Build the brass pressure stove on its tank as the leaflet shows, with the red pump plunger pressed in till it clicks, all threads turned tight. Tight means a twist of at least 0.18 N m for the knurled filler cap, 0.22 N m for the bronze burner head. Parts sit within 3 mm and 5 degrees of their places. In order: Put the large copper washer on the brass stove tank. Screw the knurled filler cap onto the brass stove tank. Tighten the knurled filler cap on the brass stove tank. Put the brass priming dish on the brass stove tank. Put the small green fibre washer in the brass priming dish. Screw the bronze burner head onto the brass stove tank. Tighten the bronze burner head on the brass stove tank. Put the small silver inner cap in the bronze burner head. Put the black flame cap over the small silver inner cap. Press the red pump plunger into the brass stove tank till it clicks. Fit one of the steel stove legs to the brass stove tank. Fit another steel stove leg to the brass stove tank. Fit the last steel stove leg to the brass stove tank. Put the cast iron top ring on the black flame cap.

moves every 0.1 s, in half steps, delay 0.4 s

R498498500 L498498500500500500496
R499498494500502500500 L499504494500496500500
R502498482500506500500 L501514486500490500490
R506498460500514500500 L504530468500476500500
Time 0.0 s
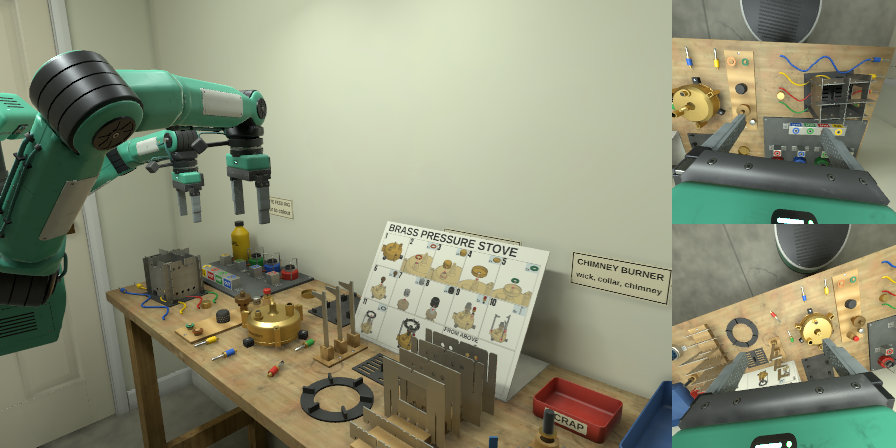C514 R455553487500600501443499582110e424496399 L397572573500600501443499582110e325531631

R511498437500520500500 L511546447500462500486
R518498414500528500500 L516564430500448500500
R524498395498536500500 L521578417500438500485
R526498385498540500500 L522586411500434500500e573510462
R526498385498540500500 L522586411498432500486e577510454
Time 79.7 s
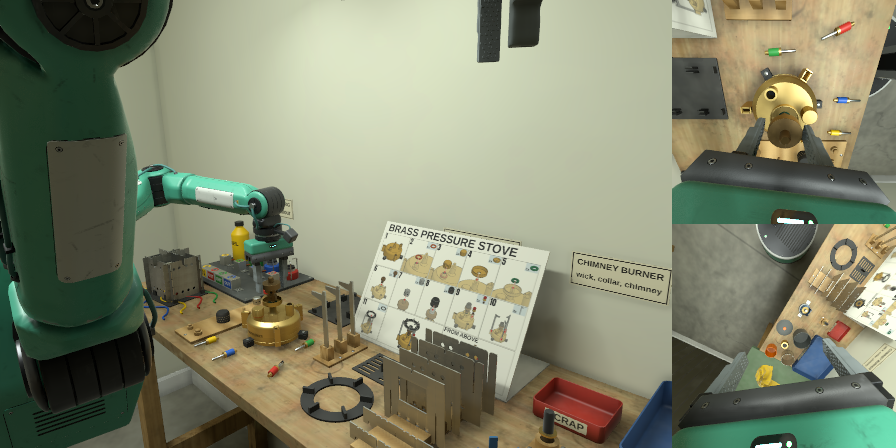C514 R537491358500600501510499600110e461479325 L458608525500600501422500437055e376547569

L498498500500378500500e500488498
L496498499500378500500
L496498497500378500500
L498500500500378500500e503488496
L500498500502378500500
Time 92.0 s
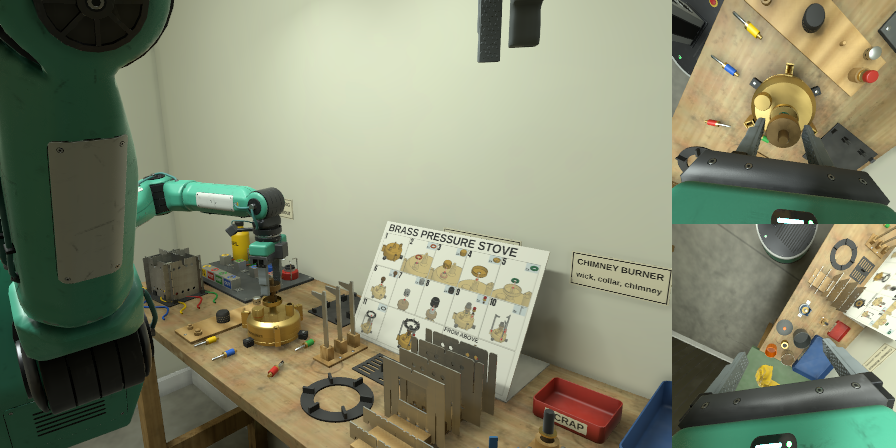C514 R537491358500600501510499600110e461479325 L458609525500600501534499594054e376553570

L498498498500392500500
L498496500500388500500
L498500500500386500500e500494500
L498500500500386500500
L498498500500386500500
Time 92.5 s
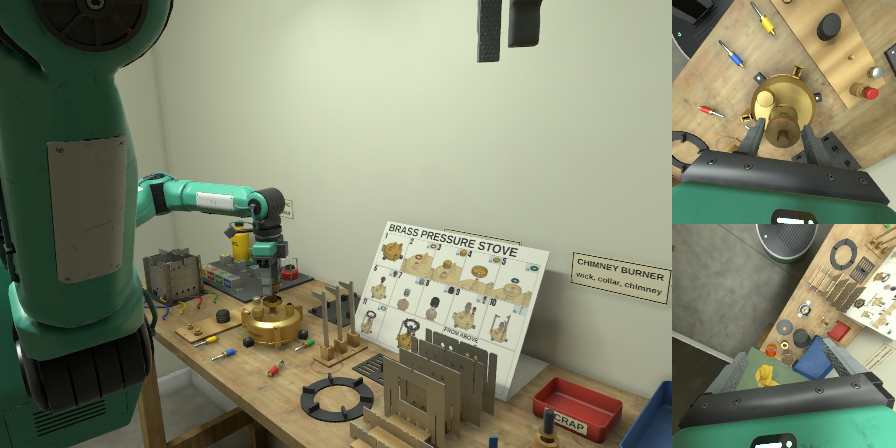C514 R537491358500600501510499600110e461479325 L458609525500600501506499600054e376552570

L498498500500384500500e502492498
L498498500500384500500
L498498500500386500500
L498500500500386500500
L498498500500386500500e502492498
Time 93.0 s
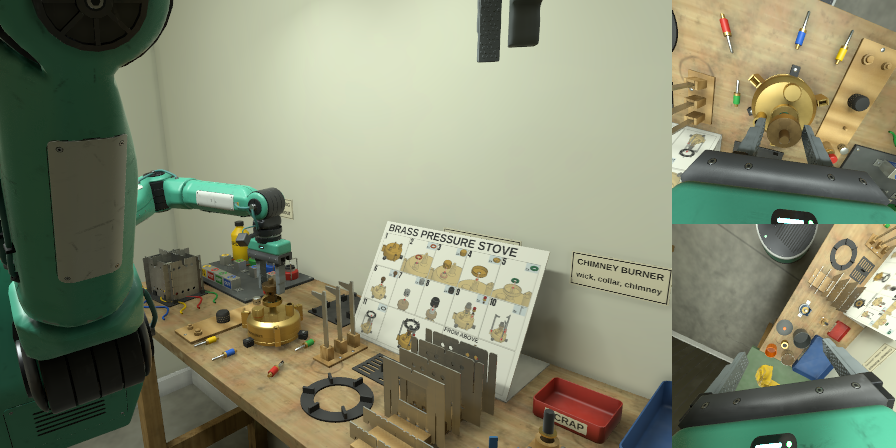C514 R537491358500600501510499600110e461479325 L458609525500600501417499556054e376551569

L498498498500386500500
L498498498500386498500
L496500499500386500500e500490498
L496498501500386500500
L498498500500386500500
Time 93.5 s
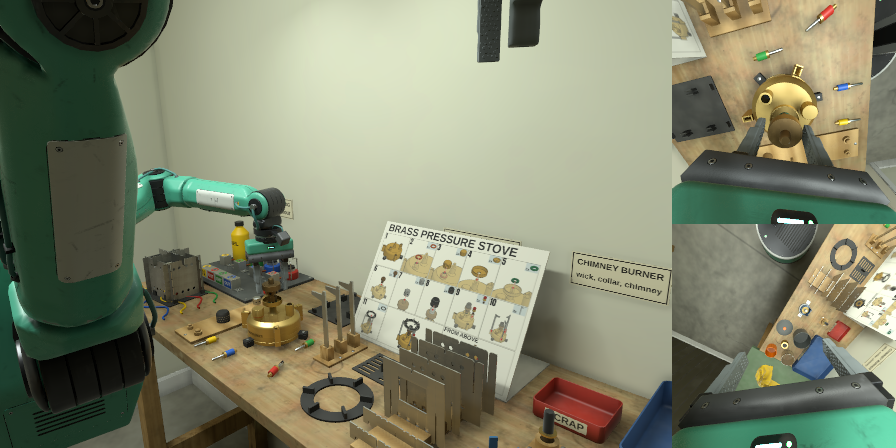C514 R537491358500600501510499600110e461479325 L458609525499600501410500457054e376549569

L498498500500384500500
L498498500500386500500e503486496
L498498500500386500500
L498498498500386500500
L498500500500386500500
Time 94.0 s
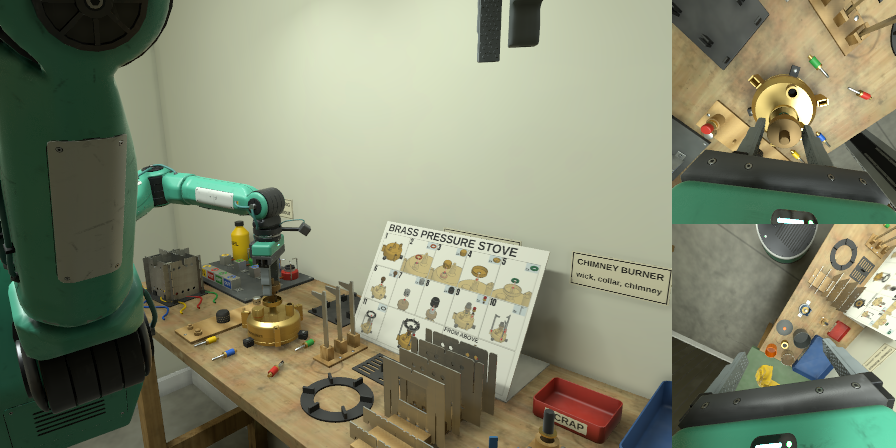C514 R537491358500600501510499600110e461479325 L458609525500600501492500400054e376547569

L498498500500386500500e505490497
L498498500500386500500
L498498500500386500500
L496500499500386502500e503486496
L498498500500386502500
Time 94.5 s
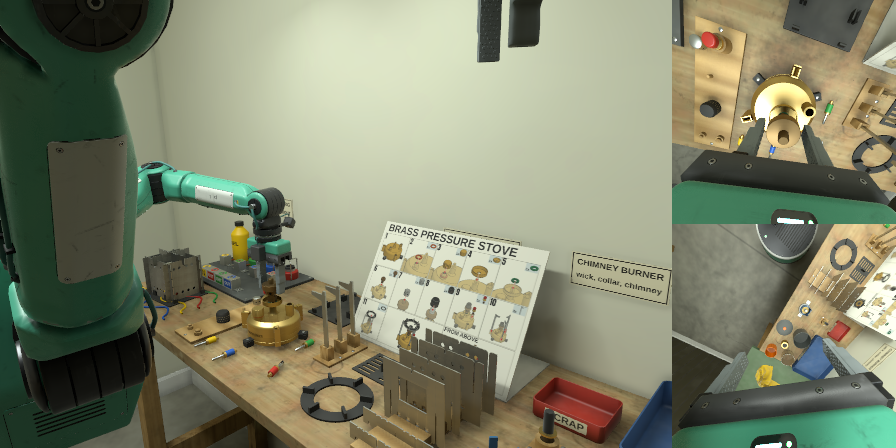C514 R537491358500600501510499600110e461479325 L458609525500600501582500443054e376545569

L498498500500388500500
L498498500500422500500
L498498500500468500483
L498498500500494500500
hold
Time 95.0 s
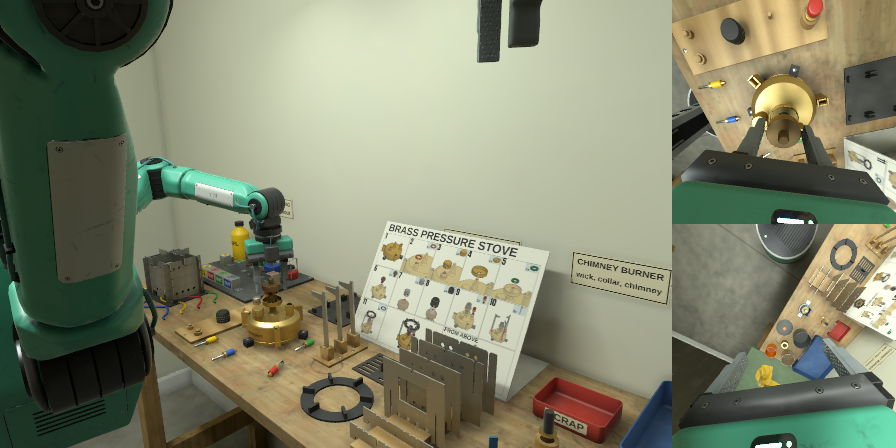C514 R537491358500600501510499600110e461479325 L458609525500600501591500542054e376541568

hold
L498498500500504500500
L498500500500540500490
L498500500500588498500
L498500502500616498500e500508502
L500500502500622498500
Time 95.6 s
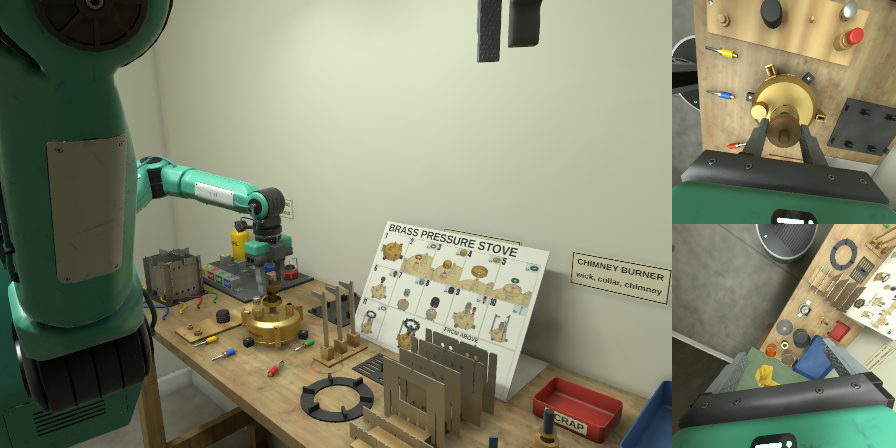C514 R537491358500600501510499600110e461479325 L458609525499600501571500570045e376541568

L500500502500622498500
L500500502500624498500
L500500502500624498500e502508500
L500500502500622498500
L500500500500622498500
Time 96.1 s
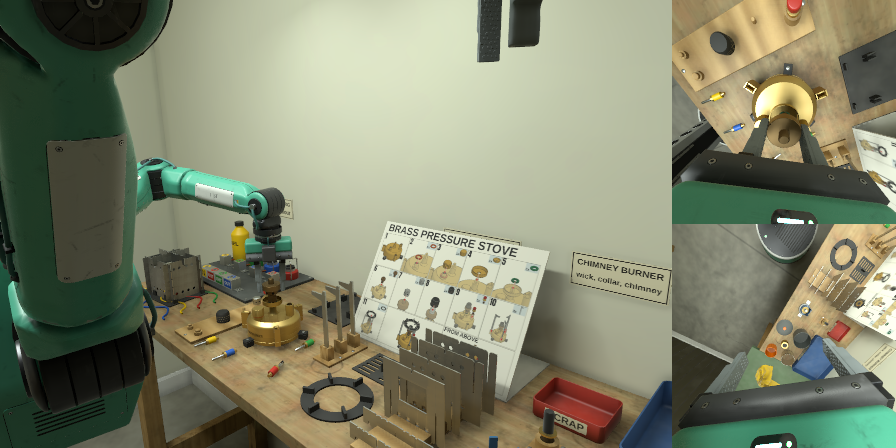C514 R537491358500600501510499600110e461479325 L458609525499600501600501503044e376542568

L500500500498624498500e500510502
L500500500498624500500
L500500500498624500500
L500500500498622500500e497512504
L500498500498622500500
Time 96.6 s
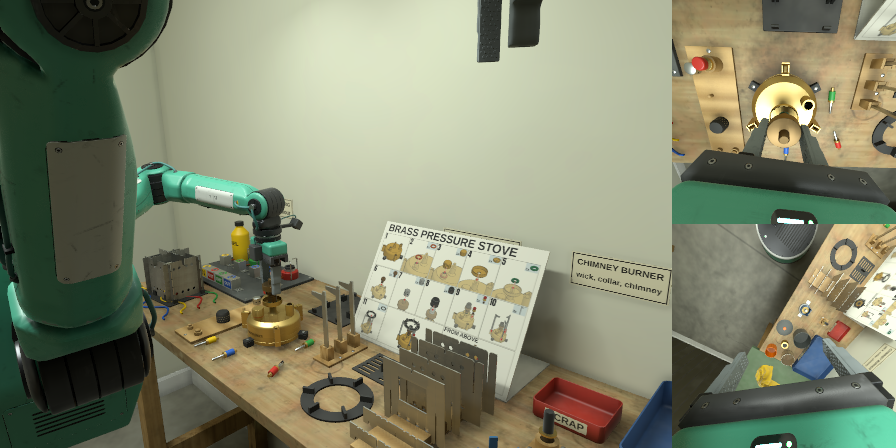C514 R537491358500600501510499600110e461479325 L458609525499600501546501411044e376545569

L500498500498624500500
L500498500498624500500e502508500
L500498500498622500500
L500498500498622500500
L500498500498624500500e502508500
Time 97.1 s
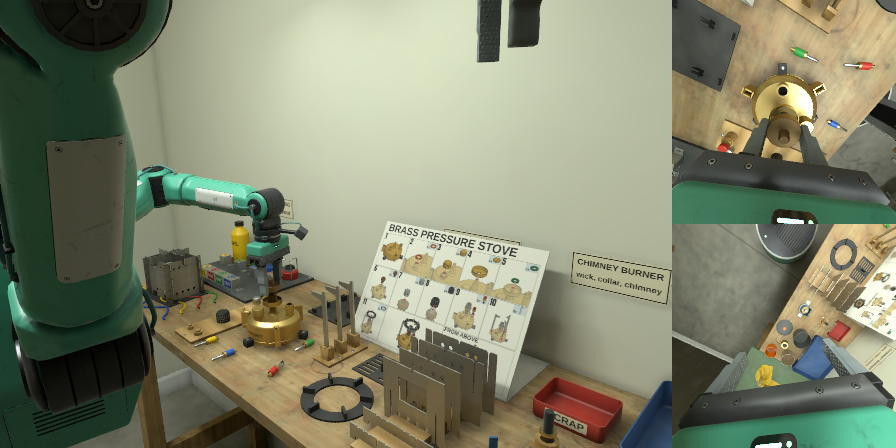C514 R537491358500600501510499600110e461479325 L458609525499600502440501420044e376548569

L500498500500624500500
L498498500500624500500
L498498500500624500500e502504500
L498498500500624500500
L498498500500622500500
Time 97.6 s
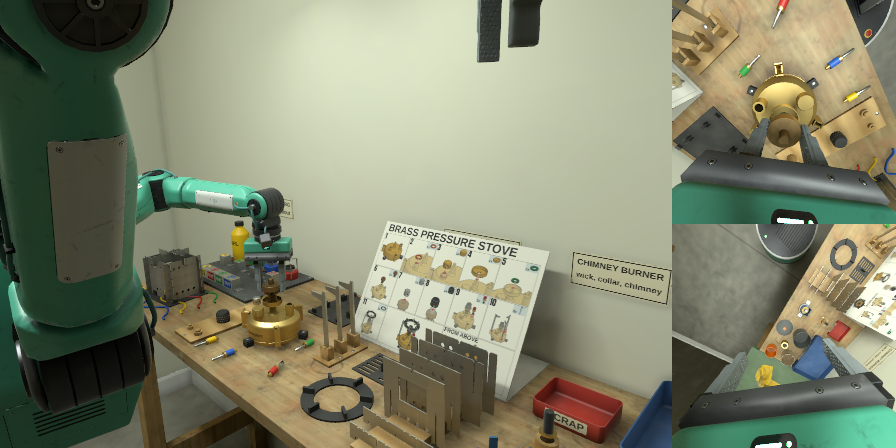C514 R537491358500600501510499600110e461479325 L458609525500600501402500519044e376550569

L498498500500622500500e502504500
L498498500500620500500
L498498502500584500500
L498498502500536500500
hold
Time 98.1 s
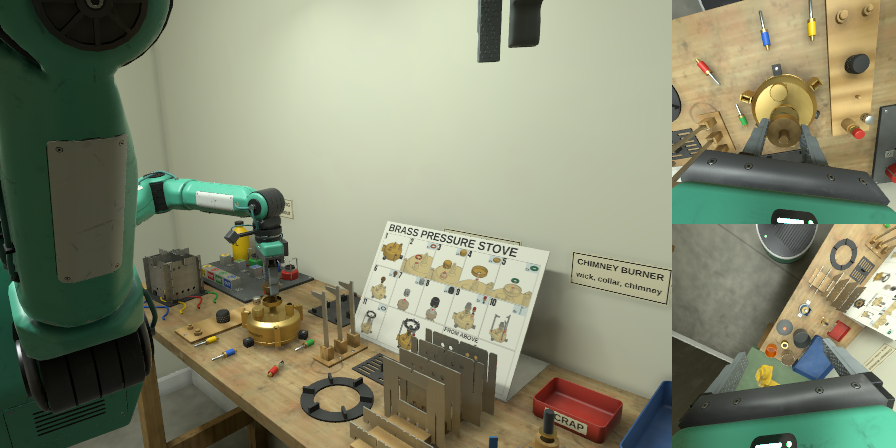C514 R537491358500600501510499600110e461479325 L458609525500600500475499597044e376552570

hold
L498498502500500500510
hold
hold
hold
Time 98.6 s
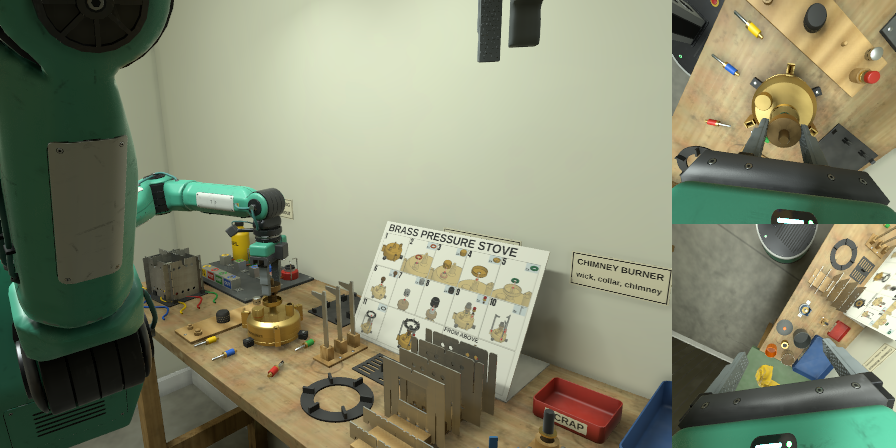C514 R537491358500600501510499600110e461479325 L458609525500600501534500594044e376553570

L498498498500496500500
L498498498500462500500
L498500500500418500500
L498500500500392500500e502492498
L498498500500386500500
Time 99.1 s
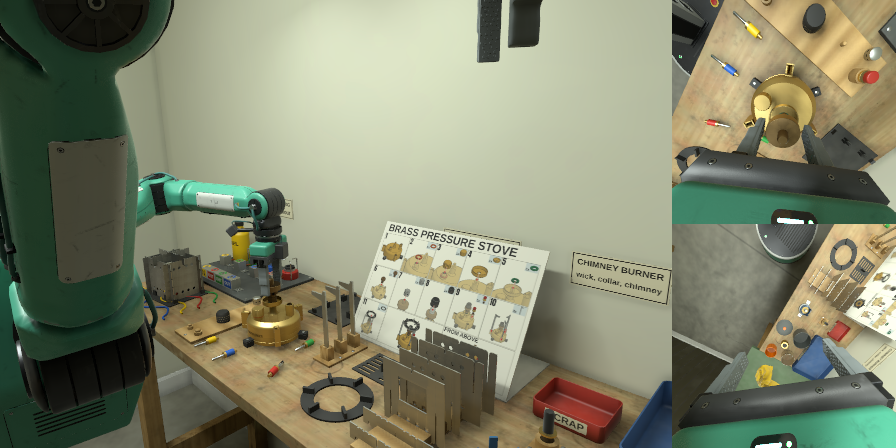C514 R537491358500600501510499600110e461479325 L458609525499600500534500594054e376553570

L498498500502386500500
L496500499500384500500
L498498500500384500500e502492498
L498498500500386500500
L498498500500386500500
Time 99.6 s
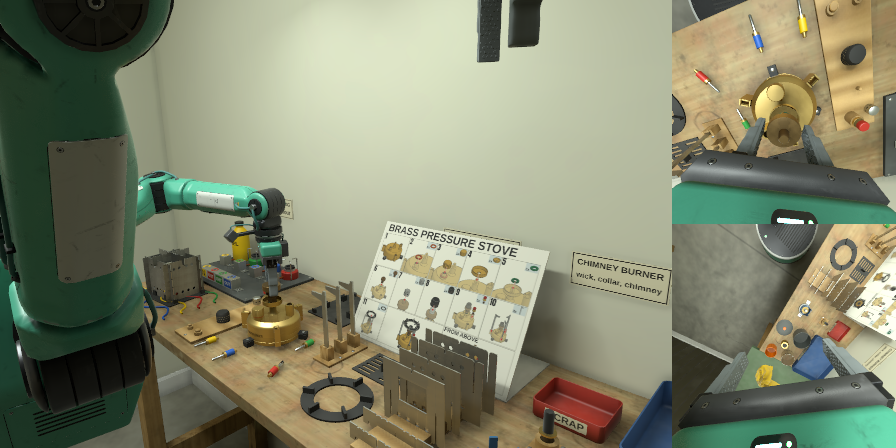C514 R537491358500600501510499600110e461479325 L458609525500600500465499594054e376551570

L496500497500386500500e502494498
L498498500500384500500
L498498500500384500500
L498498500500386498500e500490498
L498498500500386500500
